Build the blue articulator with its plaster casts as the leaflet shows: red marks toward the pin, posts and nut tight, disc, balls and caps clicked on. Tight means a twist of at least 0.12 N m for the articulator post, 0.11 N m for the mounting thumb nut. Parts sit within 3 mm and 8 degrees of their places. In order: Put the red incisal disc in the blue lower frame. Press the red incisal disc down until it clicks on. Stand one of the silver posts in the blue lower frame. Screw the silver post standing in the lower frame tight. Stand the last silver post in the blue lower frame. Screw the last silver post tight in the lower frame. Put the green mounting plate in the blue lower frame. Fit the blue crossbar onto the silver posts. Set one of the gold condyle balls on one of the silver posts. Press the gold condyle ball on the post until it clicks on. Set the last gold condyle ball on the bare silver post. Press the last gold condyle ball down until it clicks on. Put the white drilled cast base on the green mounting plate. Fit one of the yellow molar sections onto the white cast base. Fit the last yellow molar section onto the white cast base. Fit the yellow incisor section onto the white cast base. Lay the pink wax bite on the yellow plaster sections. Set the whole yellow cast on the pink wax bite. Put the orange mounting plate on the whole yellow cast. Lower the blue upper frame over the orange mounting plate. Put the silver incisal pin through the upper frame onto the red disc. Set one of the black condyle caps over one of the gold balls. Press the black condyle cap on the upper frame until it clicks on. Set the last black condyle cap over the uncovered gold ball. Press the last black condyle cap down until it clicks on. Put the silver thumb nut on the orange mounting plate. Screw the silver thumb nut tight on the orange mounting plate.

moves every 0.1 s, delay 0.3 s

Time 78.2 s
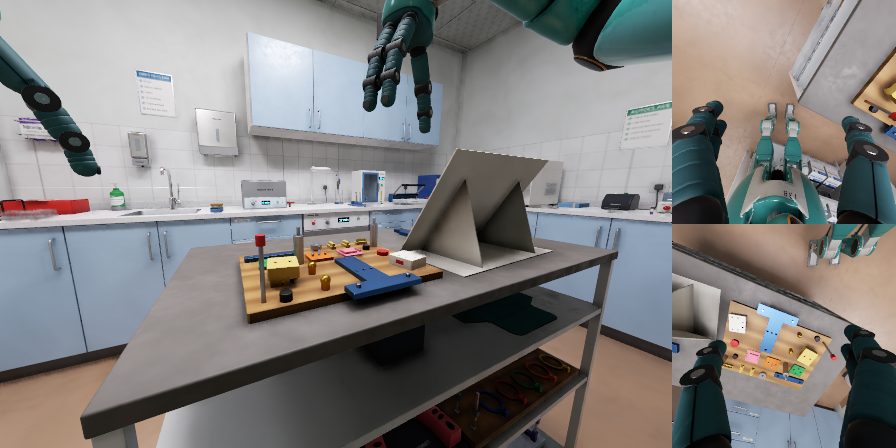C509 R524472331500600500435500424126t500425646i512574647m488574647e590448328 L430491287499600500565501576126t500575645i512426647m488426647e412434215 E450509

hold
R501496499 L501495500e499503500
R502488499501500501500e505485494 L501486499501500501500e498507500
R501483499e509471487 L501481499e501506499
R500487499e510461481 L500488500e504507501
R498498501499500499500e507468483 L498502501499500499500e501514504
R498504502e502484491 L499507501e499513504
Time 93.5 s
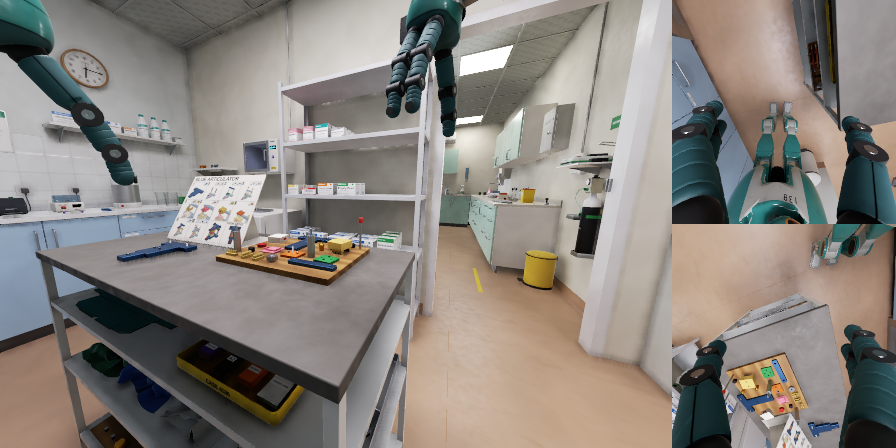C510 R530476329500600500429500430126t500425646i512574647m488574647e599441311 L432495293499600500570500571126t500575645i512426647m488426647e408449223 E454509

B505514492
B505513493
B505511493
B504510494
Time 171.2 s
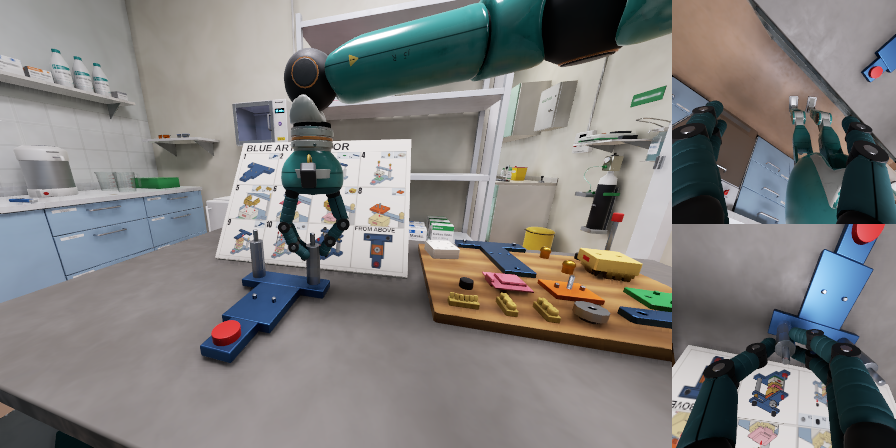C514 R492529335499600502400499492012t500484645i512513647m488513647e564460316 L419491269500600500591500541126t500575645i512426647m488426647e379446207 E476514

R500501500500479500500t500497500i500503500m500504500
R500500500500462500500t500496500i500505500m500505500e500499500
R500500500501453500500t500495500i500506500m500506500
R500500501501450500500t500498500
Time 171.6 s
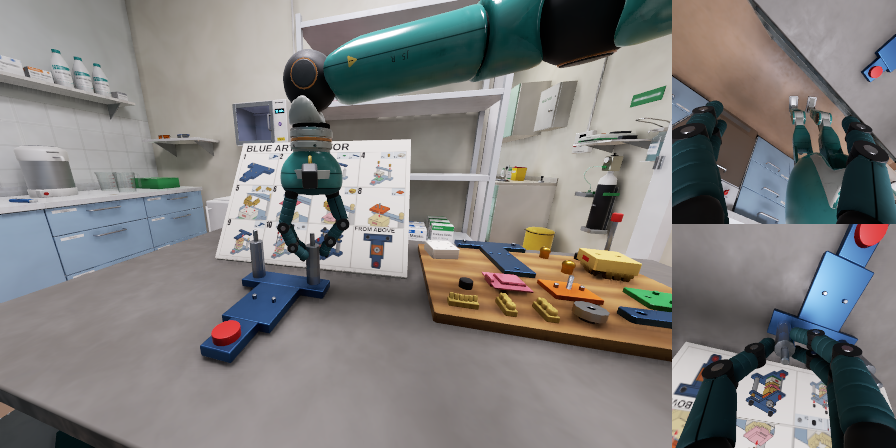C514 R491530335499600501401499486016t500482646i512515647m488514647e564461316 L419491269500600500591500541126t500575645i512426647m488426647e379446207 E476514

R500500500501449500500
R500500500501449499500
R500500500501449499500
R500500500501449500500
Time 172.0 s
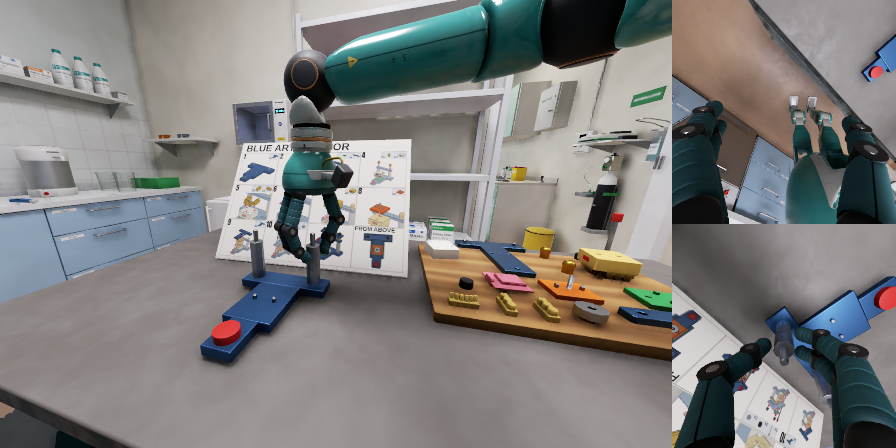C514 R491530335499600501430500428026t500477646i512520647m488520647e564461316 L419491269500600500591500541126t500575645i512426647m488426647e379446207 E476514

R500500500501449500500
R500500500501449500500e500499500
R500500500501449500500
R500499500501450499500
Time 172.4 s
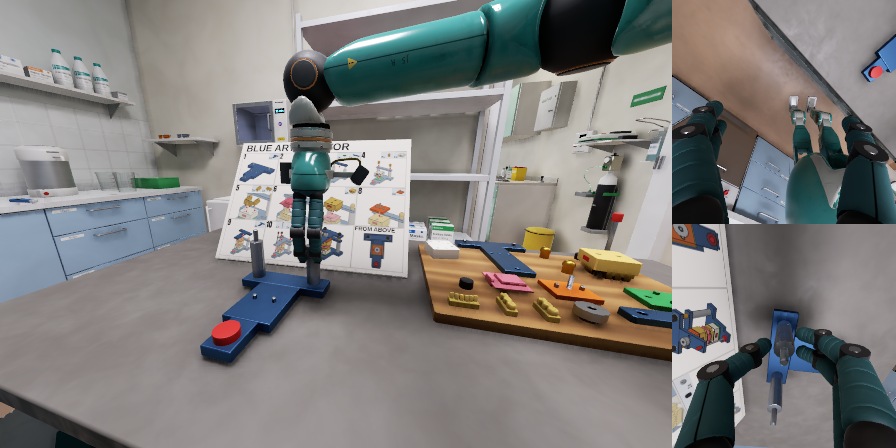C514 R491530335499600501501501400027t500477646i512521647m488521647e564463316 L419491269500600500591500541126t500575645i512426647m488426647e379446207 E476514

R500500500501450499500
R500500500501449500500
R500500500501449500500
R500500500501449499500
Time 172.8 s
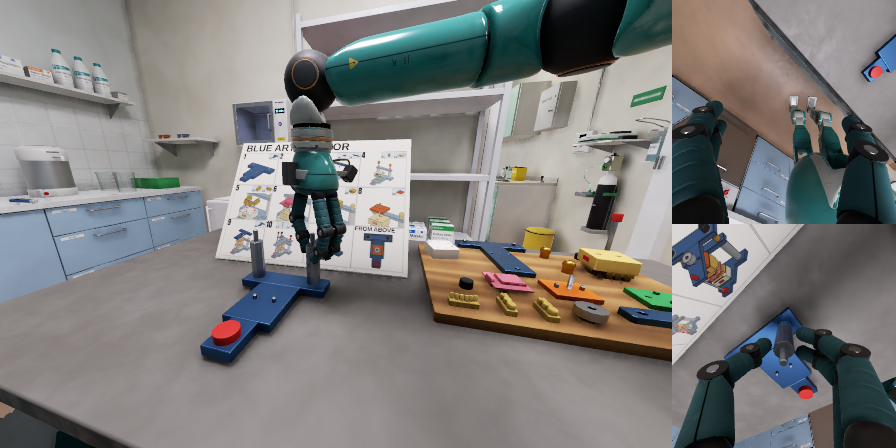C514 R491530335499600502571502429027t500477646i512521647m488521647e564463317 L419491269500600500591500541126t500575645i512426647m488426647e379446207 E476514

R500500500501449499500
R500500500501449500500e500499500
R500500500500449500500
R500500500501449500500
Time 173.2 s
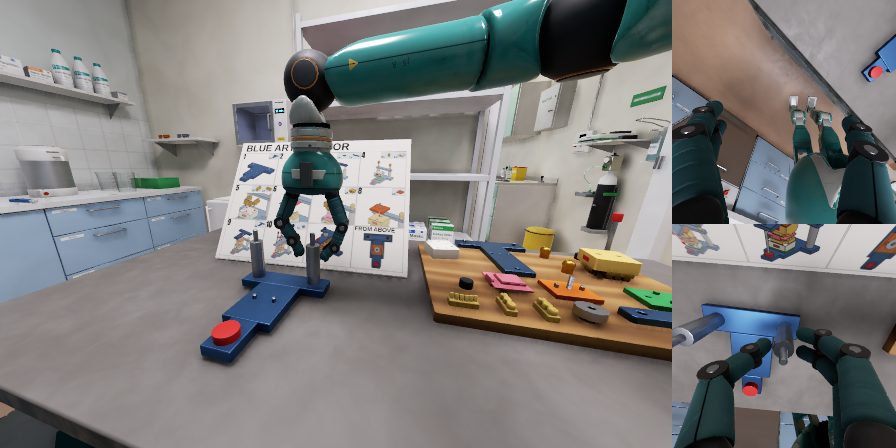C514 R491530335499600502600501500027t500477646i512521647m488521647e564464317 L419491269500600500591500541126t500575645i512426647m488426647e379446207 E476514

R500500500501449500500
R500500500501449499500
R500500500501449499500
R500500500501449500500
